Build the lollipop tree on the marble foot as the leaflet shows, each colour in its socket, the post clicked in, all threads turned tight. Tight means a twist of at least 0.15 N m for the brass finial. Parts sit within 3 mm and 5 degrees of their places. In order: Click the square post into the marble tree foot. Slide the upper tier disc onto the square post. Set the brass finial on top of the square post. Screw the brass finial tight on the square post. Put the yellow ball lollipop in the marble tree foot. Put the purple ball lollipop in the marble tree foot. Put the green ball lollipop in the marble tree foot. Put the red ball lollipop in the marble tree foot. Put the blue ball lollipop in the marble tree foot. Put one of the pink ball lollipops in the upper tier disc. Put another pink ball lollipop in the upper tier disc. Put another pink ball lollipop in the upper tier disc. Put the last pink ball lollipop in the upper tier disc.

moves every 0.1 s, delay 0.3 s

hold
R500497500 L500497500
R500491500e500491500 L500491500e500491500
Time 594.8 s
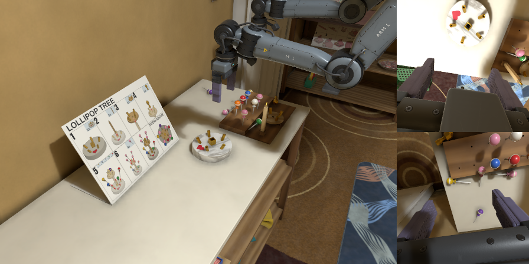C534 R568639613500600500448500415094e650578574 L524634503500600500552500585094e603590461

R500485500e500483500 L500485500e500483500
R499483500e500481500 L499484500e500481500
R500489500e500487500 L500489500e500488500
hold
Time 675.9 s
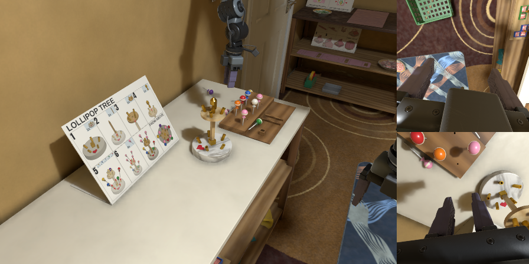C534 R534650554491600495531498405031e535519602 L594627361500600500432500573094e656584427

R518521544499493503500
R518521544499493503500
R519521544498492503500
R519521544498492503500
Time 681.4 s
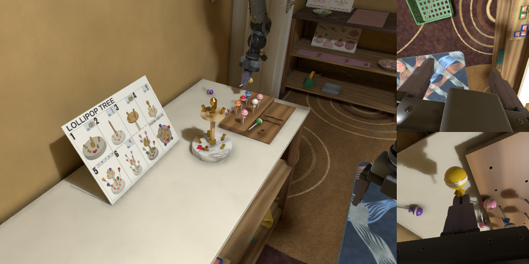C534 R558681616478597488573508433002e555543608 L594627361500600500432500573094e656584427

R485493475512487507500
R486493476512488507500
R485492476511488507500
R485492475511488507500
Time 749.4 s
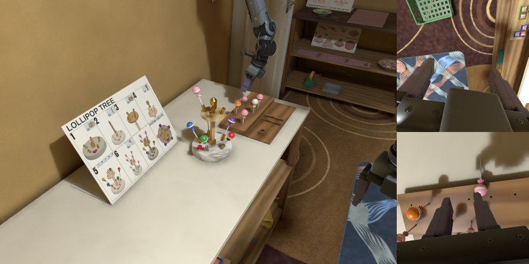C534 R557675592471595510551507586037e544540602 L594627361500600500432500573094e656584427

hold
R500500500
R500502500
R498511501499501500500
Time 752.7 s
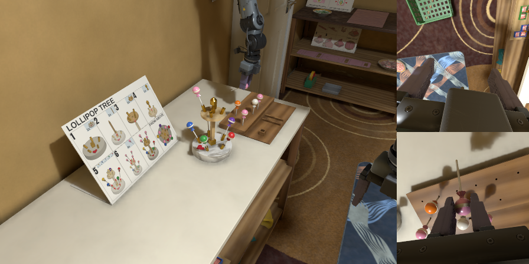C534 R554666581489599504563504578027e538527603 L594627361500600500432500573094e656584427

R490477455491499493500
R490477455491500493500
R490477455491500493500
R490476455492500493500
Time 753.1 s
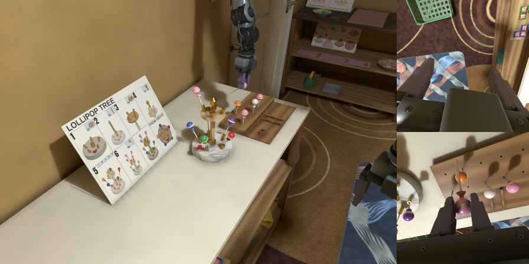C534 R549656561500600491563507577027e536519603 L594627361500600500432500573094e656584427

R491476455492500493500
R490476455491499493500
R490476456491499493500
R490476455492500492500
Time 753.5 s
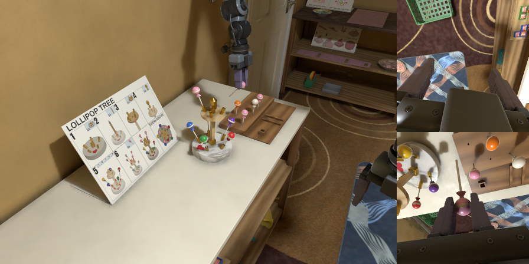C534 R544645542510597478564511576027e534517602 L594627361500600500432500573094e656584427

R490476455492500492500
R490478457492499493500
R488491464493499495500
R487504473494500496500e493516486
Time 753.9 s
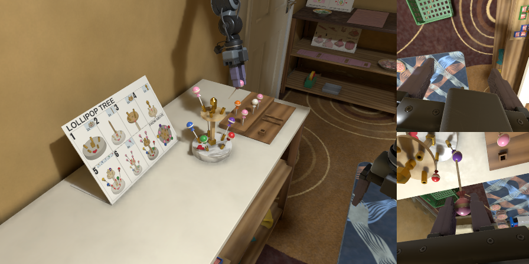C534 R540635522521592466564513575027e532518599 L594627361500600500432500573094e656584427

R492506485
hold
hold
hold
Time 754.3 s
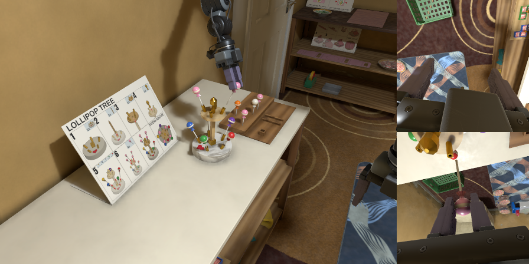C534 R535630506529585457565516574027e529524594 L594627361500600500432500573094e656584427

R499500500
R498501501499500499500
R497503502
R497504502
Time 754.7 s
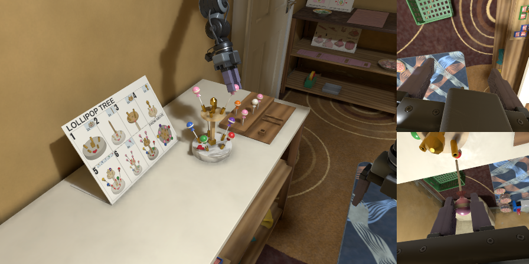C534 R534631505529585456565516574027e529525593 L594627361500600500432500573094e656584427

R498504501
R498504501
R498505501
R498505501
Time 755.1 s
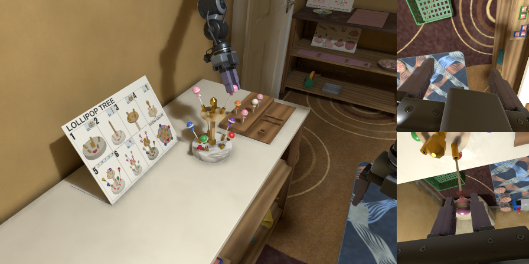C534 R533632505530584455565516574027e529526593 L594627361500600500432500573094e656584427

R499504500
R499505500
R498505500
R498505500
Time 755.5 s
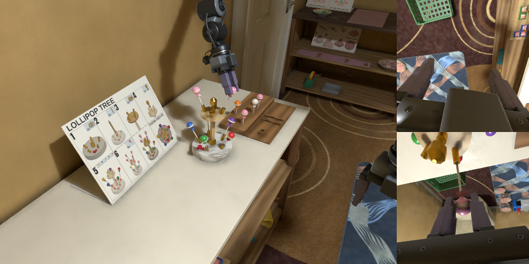C534 R532634506530584455565516574027e529527592 L594627361500600500432500573094e656584427

R498505501
R498505501
R498504501
R499502500
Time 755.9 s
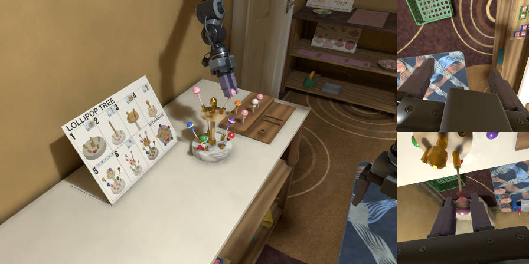C534 R531636506530584455565516574027e529528591 L594627361500600500432500573094e656584427

hold
R500501500
hold
R500501500500500500510
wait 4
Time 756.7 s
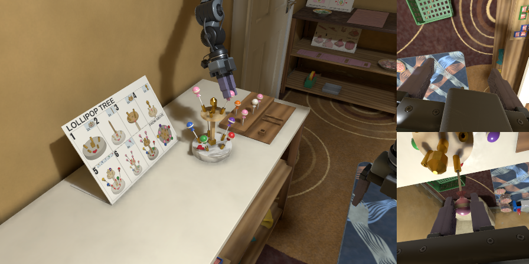C534 R531638506530584455565516574027e529529591 L594627361500600500432500573094e656584427

hold
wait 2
R495483513501500501503
R492472526503499503500
R502493534508498506500
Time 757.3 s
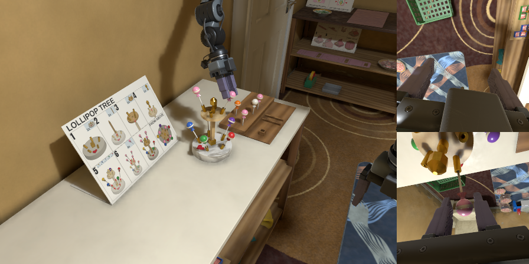C534 R531638506530584455565516574037e528529591 L594627361500600500432500573094e656584427

R518522534512497509500
R526536534513497511500
R525537535514497512500
R524536535514497512500
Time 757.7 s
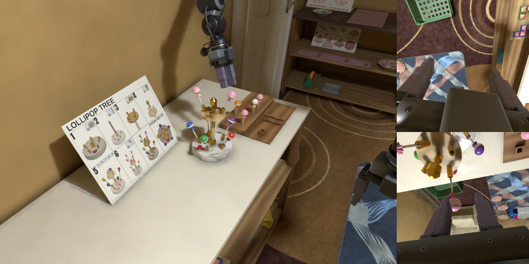C534 R531634518525590463563514577040e530521596 L594627362500600500432500573094e656584427

R525536534514496512500
R525536534514497511500
R523536532513497511500
R516537525510497509500
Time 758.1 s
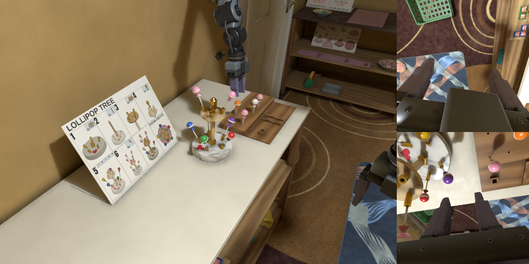C534 R542650533509598484557508582040e532526596 L594627361500600500432500573094e656584427

R509536516507499505500e504527488
R504522508503500503500
hold
hold
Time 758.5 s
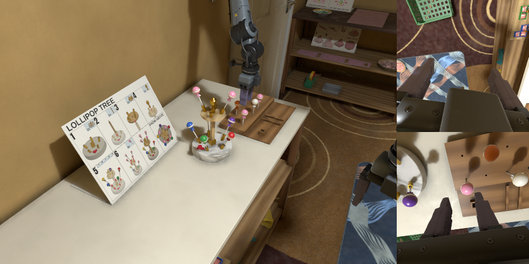C534 R551667545496600502553501585040e534538594 L595627361500600500432500573094e656584427

hold
hold
hold
R499511500
R499522500501499499500
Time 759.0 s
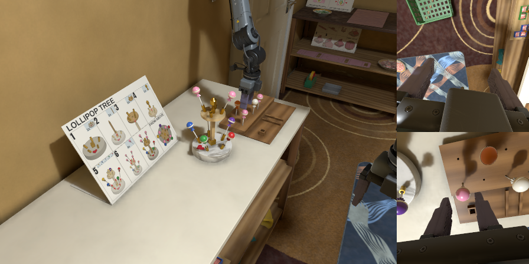C534 R552670546494600503553501585040e535542591 L594627361500600500432500573094e656584427

R500526500
R499523500
R499514501
hold
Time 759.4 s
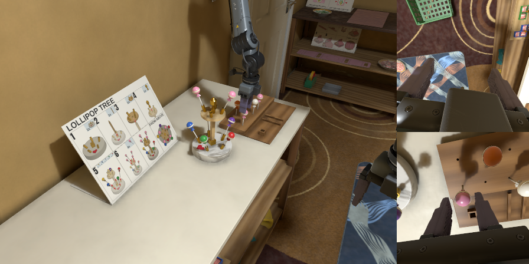C534 R551676546495600504552500585040e535545590 L594627361500600500432500573094e656584427

hold
R500499500500500500460
hold
hold
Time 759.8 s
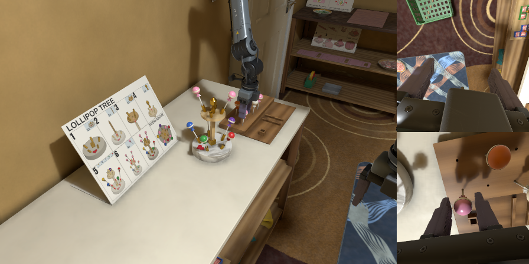C534 R551681546495600504552499585040e537550587 L594627361500600500432500573094e656584427

hold
hold
hold
R500498500
R501483499
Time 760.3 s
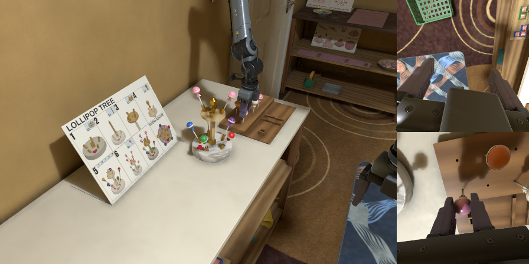C534 R551681546495600504552499585027e537549587 L594627361500600500432500573094e656584427

R502468499
R501461499
R502464499
R501478499
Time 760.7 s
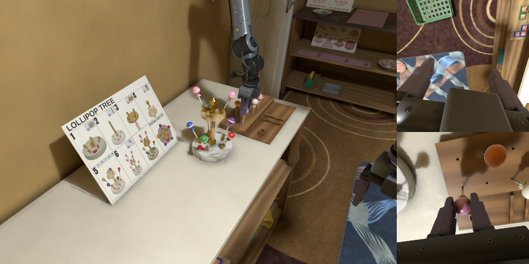C534 R551676546495600504552499586027e536547588 L594627361500600500432500573094e656584427

hold
hold
R500500500
R498497499499500500500
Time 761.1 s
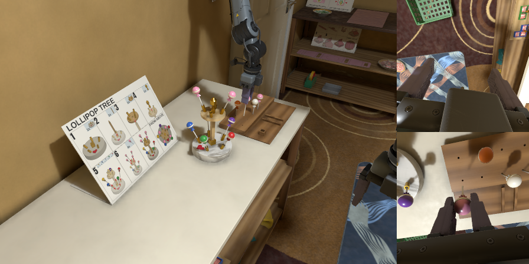C534 R552664546495600504552499586027e534538593 L594627361500600500432500573094e656584427

R487484493495499501500
R475469486492497502500
R469463485490496501500
R470463484489497501500
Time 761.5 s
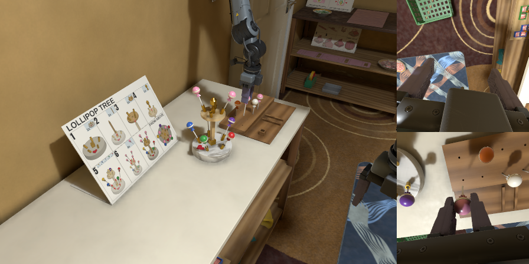C534 R550661544494600500551503586027e534535595 L595627361500600500432500573094e656584427

R470463483489497501500
R470462484490496501500
R470462484490496502500
R471465483490497502500
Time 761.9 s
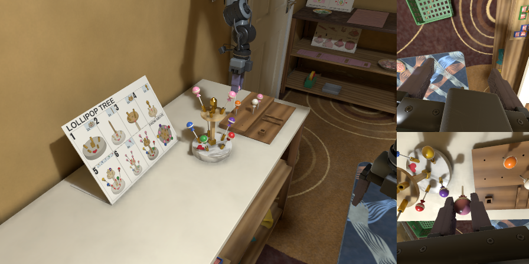C534 R538646538492599487547515587027e533523599 L594627361500600500432500573094e656584427

R474480482491498501500
R479495482493498500500
R488501488496498501500
hold
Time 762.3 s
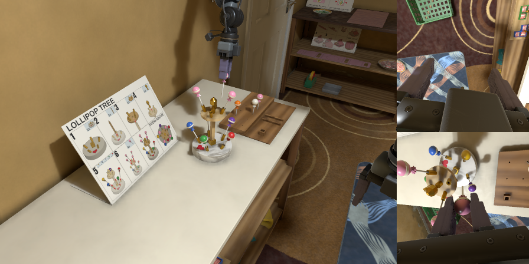C534 R524631531491595472542529586027e535510603 L594627361500600500432500573094e656584427

hold
hold
hold
R499502500500500499500
